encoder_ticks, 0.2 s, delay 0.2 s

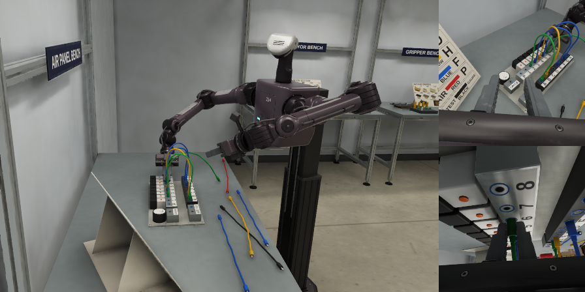R joints 68 57 -92 89 -37 20 48, 535 -167 62, 18 67 -72, -96 28 1, 12. L joints 13 113 -26 110 -4 47 -95, 497 310 346, 44 -76 -47, -87 -50 0, 33. Torso joints 770. Base. Camera 947 1416 742, -37 -88 -30, -93 38 5
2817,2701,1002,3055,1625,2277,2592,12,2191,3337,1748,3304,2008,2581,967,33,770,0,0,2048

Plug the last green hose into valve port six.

2822,2704,1004,3063,1614,2270,2598,24,2195,3339,1743,3306,2009,2581,968,33,770,0,0,2048
